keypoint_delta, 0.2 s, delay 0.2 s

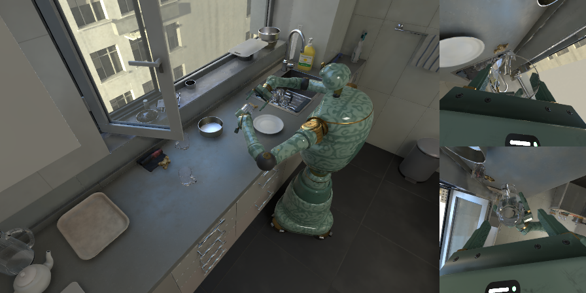R 194 900 1286, -63 34 -69, 75 48 -45, 100. L 119 936 1223, 2 42 91, -69 -65 32, 78. Base. Camera 1137, -2 71 71, 100 3 0

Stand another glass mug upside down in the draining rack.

R485501487509509496488493507 L500500500508505496494492503 B500500500
